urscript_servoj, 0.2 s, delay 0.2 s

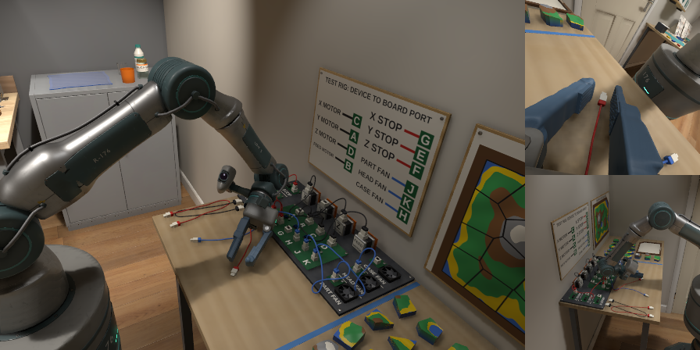R joints -33 55 89 -26 96 -26, 438 140 41, -42 -79 -45, -91 40 15, 29. Torso joints 159. Base. Camera 431 -500 628, 9 87 -49, 100 -8 5
servoj([-0.5825, 0.9661, 1.5465, -0.4477, 1.6683, -0.4517])
rq_move(172)
set_torso([0.159])
set_base([0.000, 0.000, 0.0000])

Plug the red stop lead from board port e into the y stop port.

servoj([-0.5800, 0.9704, 1.5484, -0.4464, 1.6575, -0.4491])
set_base([0.000, 0.000, -0.0001])
